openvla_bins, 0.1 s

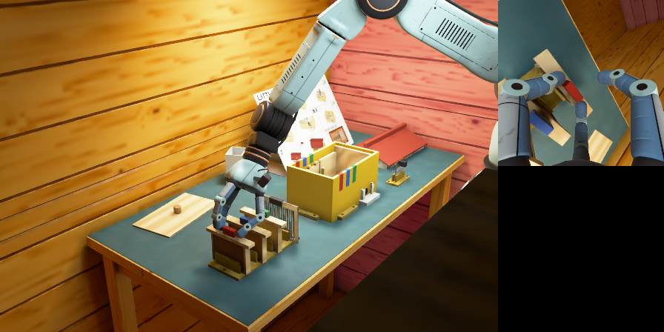R -46 131 1120, -38 92 -12, -92 -37 14, 49, tips 0 -32 146, 28 16 147, -28 17 147. Base. Camera 663, -3 -92 -39

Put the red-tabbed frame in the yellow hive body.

128 128 128 128 128 128 65 128 128 128 128 128 128 128 128 128 128 128 128
